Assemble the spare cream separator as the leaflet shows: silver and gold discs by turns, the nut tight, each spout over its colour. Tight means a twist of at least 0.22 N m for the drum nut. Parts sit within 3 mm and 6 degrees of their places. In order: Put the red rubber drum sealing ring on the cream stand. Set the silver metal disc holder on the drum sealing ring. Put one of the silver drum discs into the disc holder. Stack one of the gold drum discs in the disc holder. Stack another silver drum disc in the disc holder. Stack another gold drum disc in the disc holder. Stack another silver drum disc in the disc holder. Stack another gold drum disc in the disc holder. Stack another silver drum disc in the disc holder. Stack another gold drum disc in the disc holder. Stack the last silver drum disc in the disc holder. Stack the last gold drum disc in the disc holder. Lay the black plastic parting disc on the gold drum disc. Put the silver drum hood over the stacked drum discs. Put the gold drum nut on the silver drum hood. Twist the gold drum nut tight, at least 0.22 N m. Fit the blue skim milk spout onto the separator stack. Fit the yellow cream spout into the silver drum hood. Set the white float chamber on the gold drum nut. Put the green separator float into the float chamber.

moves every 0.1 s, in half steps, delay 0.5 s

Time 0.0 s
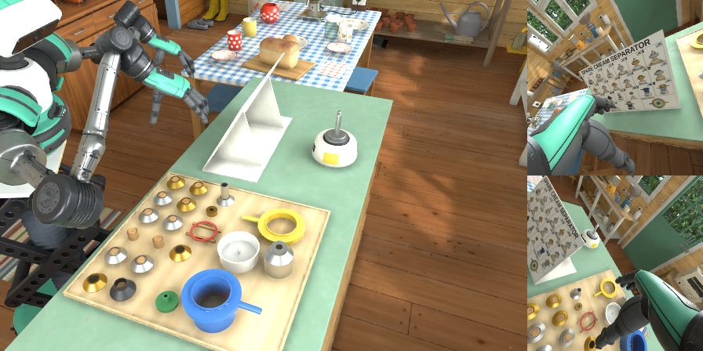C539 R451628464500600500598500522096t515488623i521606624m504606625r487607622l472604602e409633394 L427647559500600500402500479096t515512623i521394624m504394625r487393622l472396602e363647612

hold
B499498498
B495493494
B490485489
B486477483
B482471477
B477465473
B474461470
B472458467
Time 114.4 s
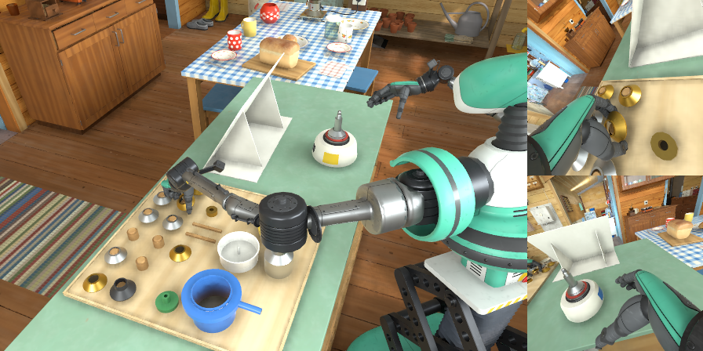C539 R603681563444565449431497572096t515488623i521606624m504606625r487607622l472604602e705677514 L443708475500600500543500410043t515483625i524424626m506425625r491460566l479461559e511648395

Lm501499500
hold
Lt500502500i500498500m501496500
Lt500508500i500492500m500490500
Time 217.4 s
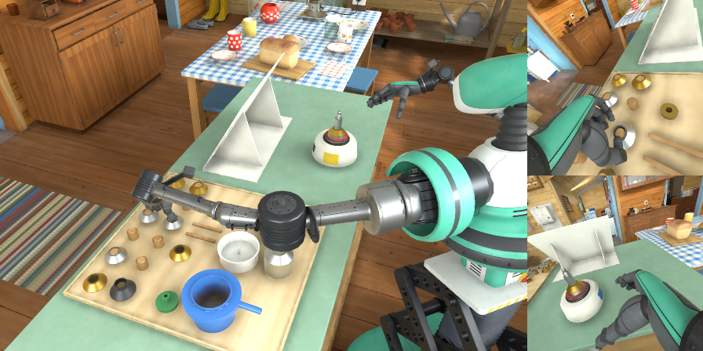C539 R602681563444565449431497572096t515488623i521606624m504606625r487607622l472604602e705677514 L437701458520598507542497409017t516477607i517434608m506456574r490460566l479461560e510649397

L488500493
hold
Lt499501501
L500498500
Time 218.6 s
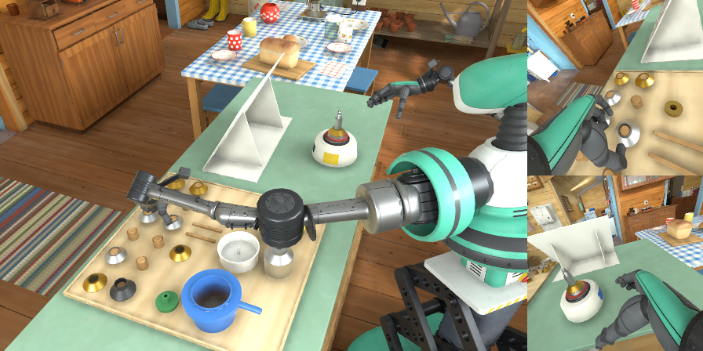C539 R603681563444565449431497572096t515488623i521606624m504606625r487607622l472604602e705677514 L434701456520598507542498409037t515489613i515417614m506456574r490460566l479461560e510650401

L502524500
L500514500
L500506500
Lt501500500
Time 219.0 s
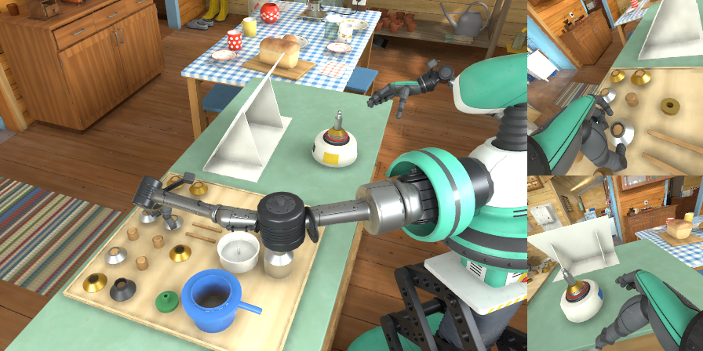C539 R603681563444565449431497572096t515488623i521606624m504606625r487607622l472604602e705677514 L436705457520598506542497409037t514489613i515417614m506456574r490460566l479461560e510650398

L500506500
hold
hold
Li501505494
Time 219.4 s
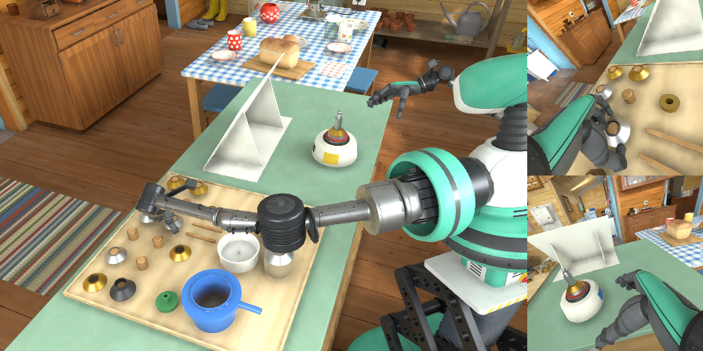C539 R603681563444565449431497572096t515488623i521606624m504606625r487607622l472604602e705677514 L437710458520598507542498409037t515489613i515417614m506456573r490460566l479461560e510651398

hold
Li501504495
Li500504499
Li500505500
Li500501500
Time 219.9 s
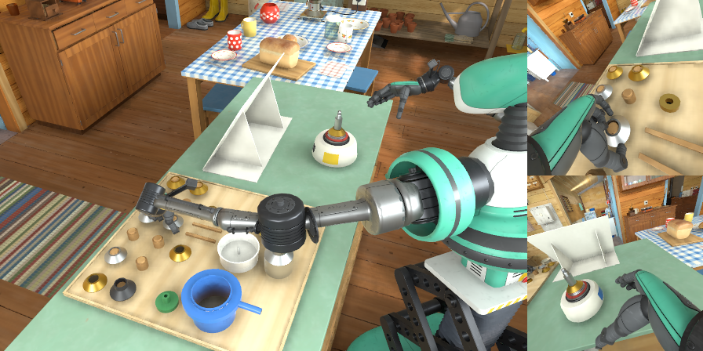C539 R603681563444565449431497572096t515488623i521606624m504606625r487607622l472604602e705677514 L437710458520598507542498409037t515489613i515418614m506456573r490460566l479461560e510651398

L502506498498500498500t500495499i501502499m499500500r500500499l500500499
Lt500494499i501503498m500500497r500500497l500500497
Lt500494498
L500504500i500504499m500500497r500500497
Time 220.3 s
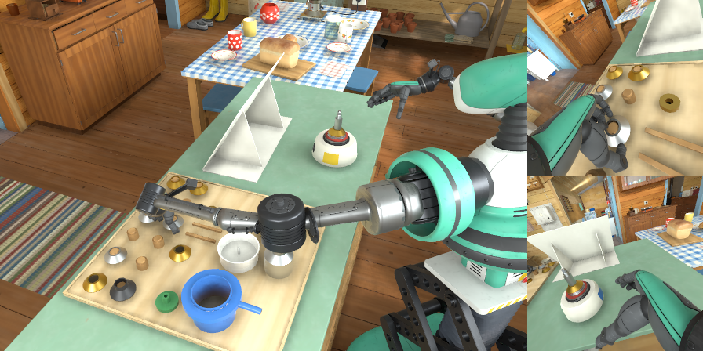C539 R603681563444565449431497572096t515488623i521606624m504606625r487607622l472604602e705677514 L437710458520598507542498409035t515489613i516423608m506456573r490460566l479461560e510651398

Lt500496499m500500497r500500497l501499498
Lm500500497l501499498
Lr500499498l500499498
hold
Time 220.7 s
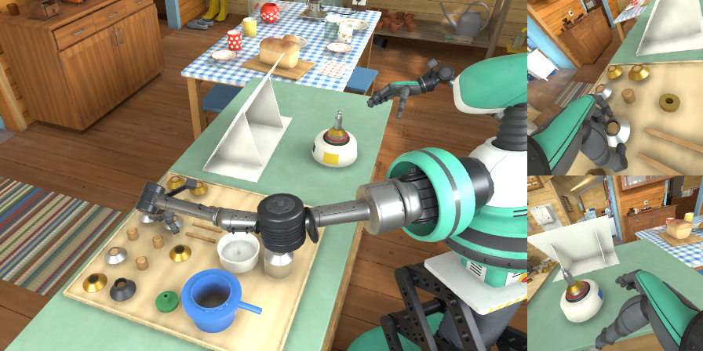C539 R603681563444565449431497572096t515488623i521606624m504606625r487607622l472604602e705677514 L437710457520598506542497409034t515488612i517423608m506456571r490460564l479461558e510651398

L500498500
L500496500r500499498l500500499
L500494500
L502494500
L500494500
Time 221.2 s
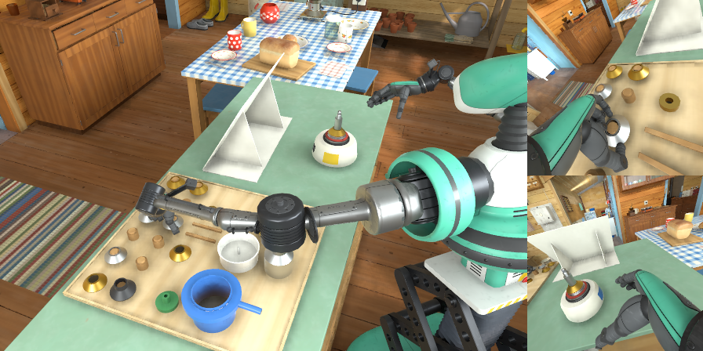C539 R603681563444565449431497572096t515488623i521606624m504606625r487607622l472604602e705677514 L437711457520598506542497409033t515488611i516423607m506456567r490459560l479460555e510652398

L500494500
hold
hold
Lt500497498i500503499
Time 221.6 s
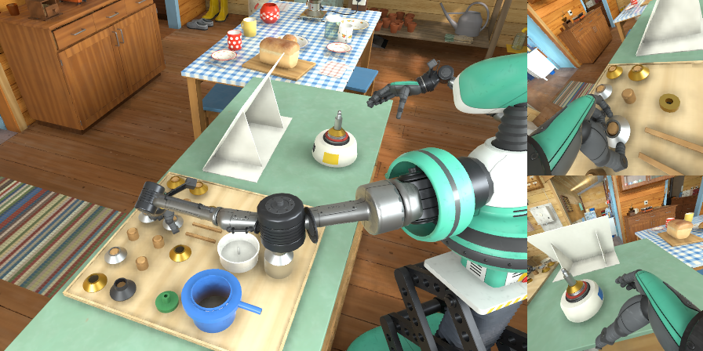C539 R602681563444565449431497572096t515488623i521606624m504606625r487607622l472604602e705677514 L437710457520598506542497409032t515487611i516424607m506456567r490458559l478459554e510651398

Li500502500
Lt500497498
hold
Lt500496499
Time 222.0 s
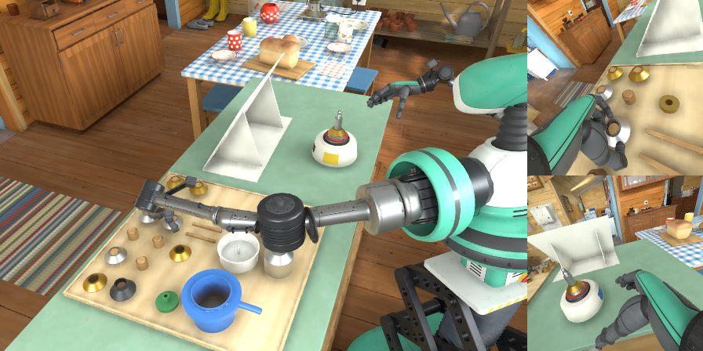C539 R603681563444565449431497572096t515488623i521606624m504606625r487607622l472604602e705677514 L437709458520598506542497409030t515486611i516426607m506456567r490458559l478460554e510651398

L500498500t500497499
L500490500502500500500t500499500
L498478500502500502500t500501501i500499500
L496472496502500502500t500505506i499492503m500500502r500500502l500500502
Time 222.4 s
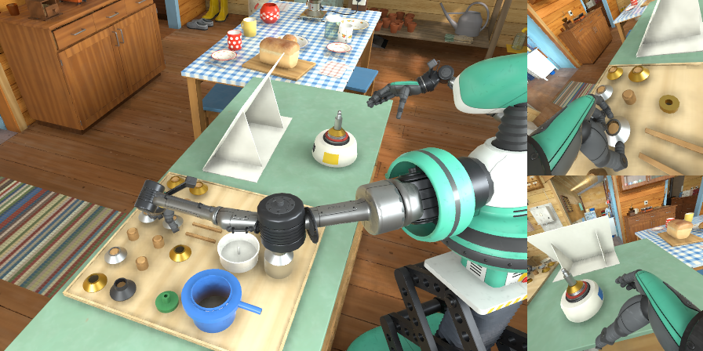C539 R603681563444565449431497572096t515488623i521606624m504606625r487607622l472604602e705677514 L437709457520598506542497409029t515486610i517427607m506456567r490458559l478460554e510651398

L491472493t500504504i499492504m500500505r500502503l501502503
L488476493t500501500i499494503m500500506r500502504
L488482495t500498496r500502503l501501504
L492490497m500500503r500500502
Lr500500502l500500502
